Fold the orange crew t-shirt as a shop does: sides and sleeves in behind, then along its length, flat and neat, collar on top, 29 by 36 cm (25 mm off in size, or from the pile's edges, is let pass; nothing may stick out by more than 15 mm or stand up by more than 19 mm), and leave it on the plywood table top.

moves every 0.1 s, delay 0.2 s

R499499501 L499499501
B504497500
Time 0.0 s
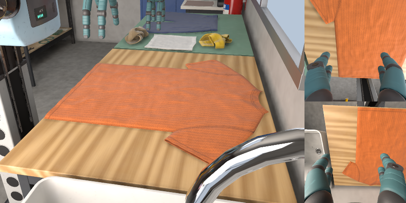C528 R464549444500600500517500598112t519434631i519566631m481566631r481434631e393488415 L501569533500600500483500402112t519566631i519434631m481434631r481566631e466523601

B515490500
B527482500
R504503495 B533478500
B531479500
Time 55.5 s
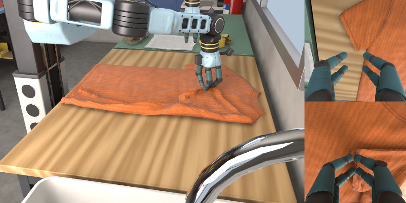C528 R546616494505600502533500406000t519491628i519505627m481508629r481493628e481546450 L539594569500600500490500400036t518526631i519474631m481474631r481526631e493531629

R498498499502501495500 L465501463501504503500
R498498499502501494500 L460501459501505503500
R498498500502501494500 L455502457500505503500
R498498500502501494500 L452503456500505504500
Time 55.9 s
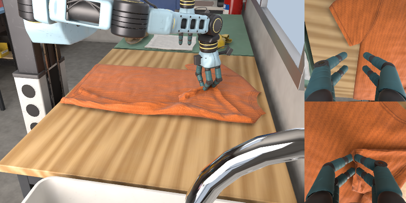C528 R546615494510599504533500405000t519491628i519505627m481508629r481493628e480545446 L529594559498600501486501401036t518526631i519474631m481474631r481526631e496530625

R498498500502501493500 L450505456500505504500e518496471
R499498500503500493500e497496490 L449506457500506504500
R499498500503500493500 L448507458500506504500
R498497500503501493500 L448507461500506504500
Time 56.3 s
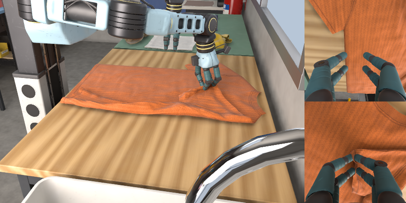C528 R546615494518598505531499405000t519491628i519505627m481508629r481493628e479545442 L512595544494600502480501402036t518526631i519474631m481474631r481526631e502529615

R498498500503501493500 L449508464500505504500
R498498500502501494500 L452508468500505503500
R498498501502500494500 L455508472500505503500
R498498501502500495500 L461508476500504503500
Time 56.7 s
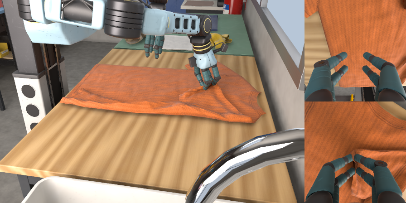C528 R546614494526596508530500405000t519491628i519505627m481508629r481493628e477544438 L494598531490599504473501404036t518526631i519474631m481474631r481526631e507529602

R499498501502500496500 L467507481500503503500
L478505488
R499499500
R499499501500500499500 L496500499
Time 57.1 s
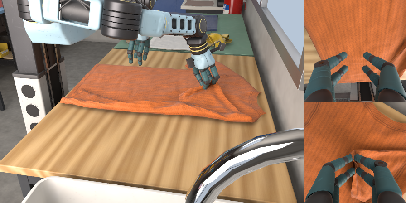C528 R546614495531594510530500405000t519491628i519505627m481508629r481493628e476543437 L482601524488599505469501405036t518526631i519474631m481474631r481526631e509530593

hold
hold
hold
hold
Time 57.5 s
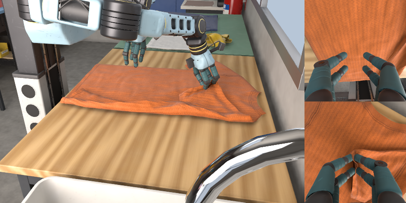C528 R546614495533594510530500405000t519491628i519505627m481508629r481493628e476543436 L479601522487599505468500405036t518526631i519474631m481474631r481526631e510531591

R500500500 B499499500
R502500501 B497498500
R504499502 B495497501
R506499502 B494496501
R509499503500501500500 B492495502
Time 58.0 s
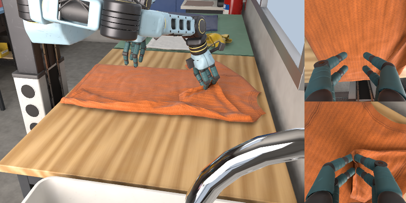C528 R546614494533594510530500405000t519491628i519505627m481508629r481493628e475543436 L479601522487599505468500405036t518526631i519474631m481474631r481526631e509531591

R511499503 B490493502
R513499504 B489492502
R514499504 B488492502
R515499504 B488492502
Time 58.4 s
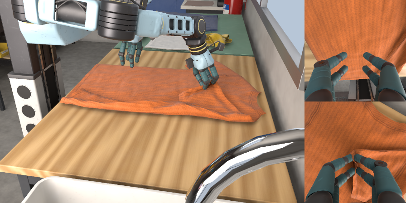C528 R546614495532594510530500405000t519491628i519505627m481508629r481493628e473544438 L475601521487599505469500405036t518526631i519474631m481474631r481526631e505531590

R516499505 B487492502
R516499505500501499500 B487492502
R515499505 B488492502
R514499505 B489492502
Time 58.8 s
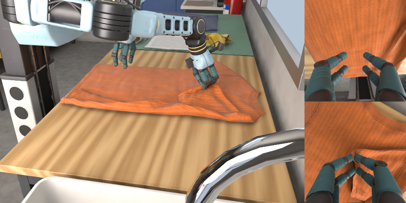C528 R546614494532594510530500405000t519491628i519505627m481508629r481493628e469545442 L468601519487599505470500405036t518526631i519474631m481474631r481526631e497531587

R514500503 B489493502
R513500503 B490493502
R510499504 B492494501
R508499503 B493496501
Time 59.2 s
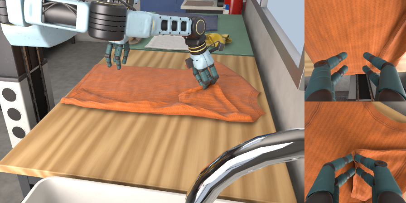C528 R546614494532594511530500405000t519491628i519505627m481508629r481493628e466546445 L463601517487599505470500405036t518526631i519474631m481474631r481526631e492531586

R507499502 B495497501
R504499502 B497498501
R502499501500501500500
hold
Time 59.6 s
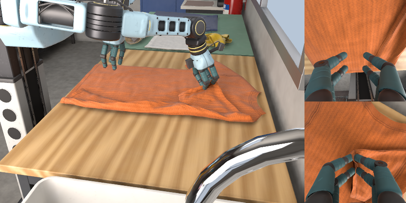C528 R546614495533594511531500405000t519491628i519505627m481508629r481493628e464547450 L460601516487599504470500404036t518526631i519474631m481474631r481526631e488531585

hold
hold
hold
hold
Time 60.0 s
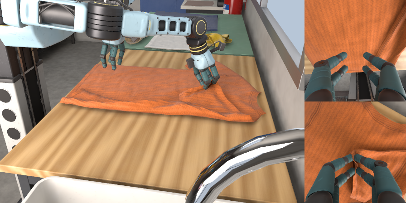C528 R547614495532594510530500405000t519491628i519505627m481508629r481493628e464547450 L460601516487599504471500404036t518526631i519474631m481474631r481526631e488531585

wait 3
L493502496500501500500
L486504491500502500500
L480506487500503500500
L477507484500503499500
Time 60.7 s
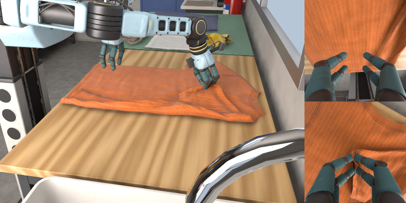C528 R547614495532594510530500405000t519491628i519505627m481508629r481493628e464547450 L458602515487599504470500405036t518526631i519474631m481474631r481526631e488531583

L475508483500503499500
L474510482499504499500
L475511483499504500500
L476511483499504500500
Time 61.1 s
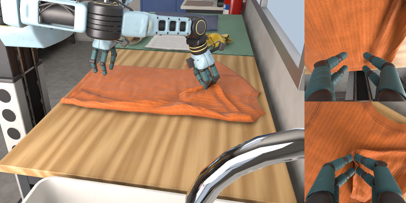C528 R547614495532594510530500405000t519491628i519505627m481508629r481493628e464547450 L450605509488599505466501406036t518526631i519474631m481474631r481526631e489533573

L479511485499504500500
L481511486500504500500
L484511488500504500500
L487511490499504499500
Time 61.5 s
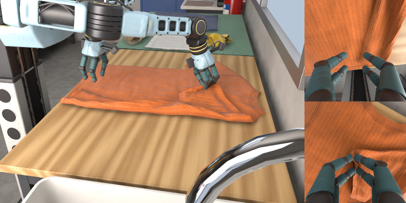C528 R547614495532594510530500405000t519491628i519505627m481508629r481493628e464547450 L442609504488599505461500408036t518526631i519474631m481474631r481526631e488536564

L490510492499503499500
L492508494
L495505496500501500500
L497502498500501500500
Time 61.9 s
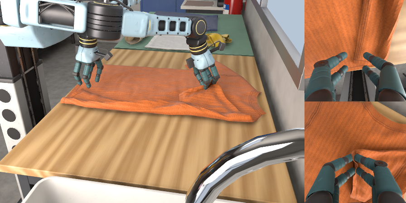C528 R547614495532594510530500405000t519491628i519505627m481508629r481493628e464547450 L438613501489599506457500410036t518526631i519474631m481474631r481526631e486538558

hold
hold
L499502501
L500506501
L500509500
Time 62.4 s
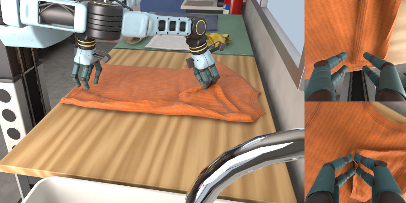C528 R547614495532594510530500405000t519491628i519505627m481508629r481493628e464547450 L438613500489599506457500410036t518526631i519474631m481474631r481526631e486538557

L500511500
L500512500
L499512500
L499511500
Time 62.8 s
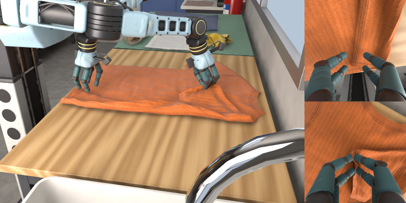C528 R547614495532594510530500405000t519491628i519505627m481508629r481493628e464547450 L438616500489599506457501410036t518526631i519474631m481474631r481526631e486540557

L500509499t500499500i500502500m500502500r500498500
L500506499t500495499i500508498m500507498r500493498
L499503499t500496500i500504500m500503500r500496500
L498500499t500494499i500509498m500508498r500491498
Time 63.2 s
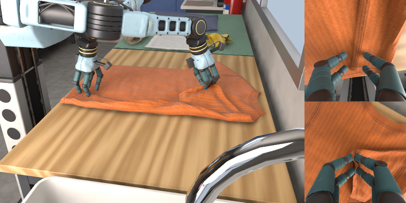C528 R547614495532594510530500405000t519491628i519505627m481508629r481493628e464547450 L438620500489599506457500410035t518525631i519475631m481475631r481525631e486542556

L498500498t500497501i500502501m500502501r500498501
L498500498t500495499i500507498m500507498r500493498
L498500498t500498501i500501501m500501501r500499501
Lt500496499i500506499m500506499r500494499
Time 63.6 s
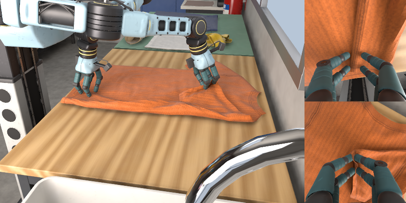C528 R547614495532594510530500405000t519491628i519505627m481508629r481493628e464547450 L438621499489599506457500410022t518520631i519481631m481481630r481519630e485542555

L498500498t500498500i500500501m500501501r500499501
Lt500495499i500506499m500506499r500494499
L498500498t500497501i500501501m500501501r500499501
L498500498t500494498i500510497m500509497r500491497
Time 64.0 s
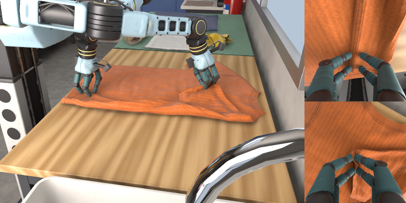C528 R547614495532594510530500405000t519491628i519505627m481508629r481493628e464547450 L438621499489599506457500410015t518516631i519485630m481485630r481515630e485542554

L498500498t500487494i500520491m500520491r500480491
L498500498t500479489i500530482m500530482r500470482
L498500498t500481490i500528482m500527482r500473482
L497500498t500479489i500530480m500528481r500473481
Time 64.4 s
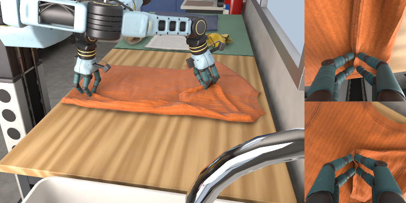C528 R547614495532594510530500405000t519491628i519505627m481508629r481493628e464547450 L437621498489599506457500410001t518510629i519493628m481494628r481506628e485543553

L497500498t500479488i500530479m500528480r500472480
L498500498
hold
hold
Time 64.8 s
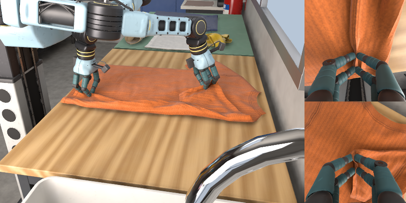C528 R547614495532594510530500405000t519491628i519505627m481508629r481493628e464547450 L437621497489599506457500410000t519510629i519493628m481495627r481505627e485543553

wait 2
R498495498 L498497500500499500500
R498491496500501499500 L497495499500499501500
R497487494500502499500 L496493499500498502500
R497485493500503499500 L495492498501498502500
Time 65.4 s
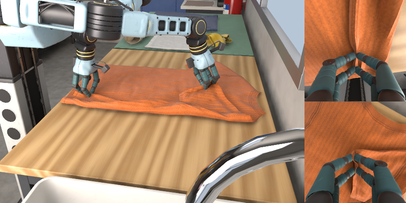C528 R546613494533594510530500405000t519491628i519505627m481508629r481493628e464547449 L436621497489599506457500410000t519510629i519493628m481495627r481505627e484543552

R497484492500503500500 L494491498501497502500
R497483491500503500500 L494490498501497502500
R497481490500503500500 L493490497501497502500
R496480489500504499500 L493490497501497502500
